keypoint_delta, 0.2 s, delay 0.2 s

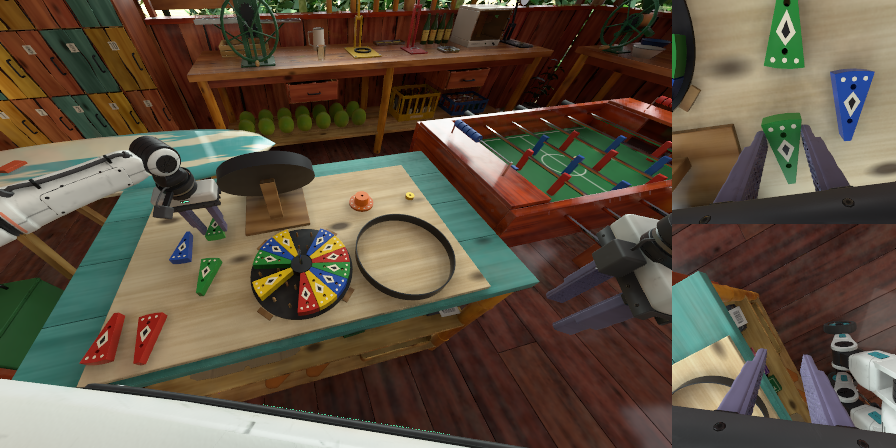R 378 376 138, 0 100 0, -38 0 -93, 45. L -350 490 414, -4 99 16, -97 0 -24, 44. Base. Head 7 49. Camera 559, 0 75 66, 100 0 0

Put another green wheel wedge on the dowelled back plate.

R500500500 L556476453512499505495500490 B500500500
